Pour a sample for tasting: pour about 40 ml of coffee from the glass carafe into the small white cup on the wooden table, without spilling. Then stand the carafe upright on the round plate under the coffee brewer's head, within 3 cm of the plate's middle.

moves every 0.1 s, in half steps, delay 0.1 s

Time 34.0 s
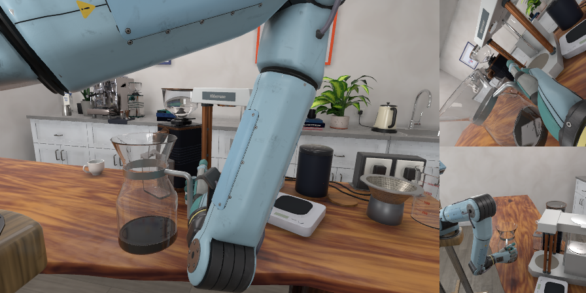C513 R477549376419500559559500581000t564596580i523565596m504567601r488563596l469561587e524462336

R488498497i500493490m500492489r500492489
Ri500494490m500493489r500494489
Ri500494490m500493488r500494489
Ri500494489m500493488r500494489
Ri500494489m500494488r500494488
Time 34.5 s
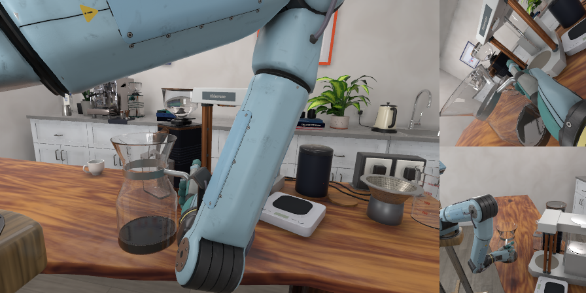C513 R475549376419500559559500581000t564596580i522555581m505555585r488552579l469565590e524462337

Ri500497495r500496493l500497497
Ri500500499m500501500r501500500l500496497
Ri500500499m500500499r500500499
Rr500500499l501497498
Rm500500498l501497497
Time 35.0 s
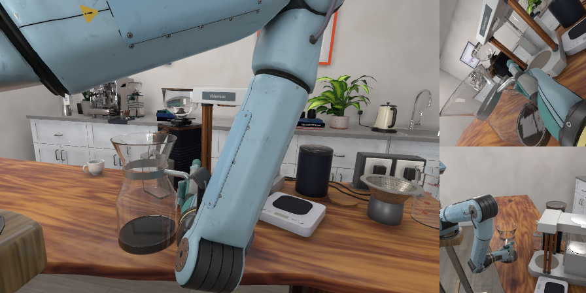C513 R475549376419500559559500581000t564596580i522550574m505551576r488547571l469561587e524462337

Ri500500498m500500497r500500498l501497497
Ri500500498l500497497
Ri500499497m500500497r500500497
Rm500500497
Ri500500497m500500497r500500497l500499499
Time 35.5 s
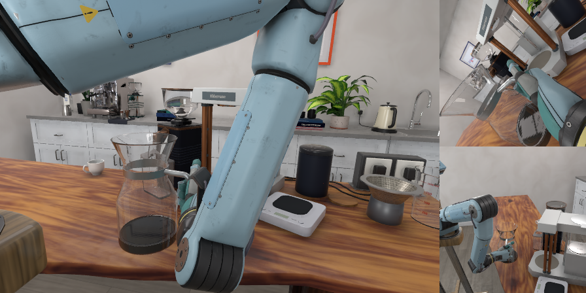C513 R475549376419499559559500581000t564596579i522549572m505550573r488546567l470557583e524462337

Ri500500497m500500497r500500497l500499499
Ri500500497m500500497
Ri500500497m500500497r500500498l500499499
Ri500500497m500500497r500500498l500499499
Ri500500497m500500497r500500498
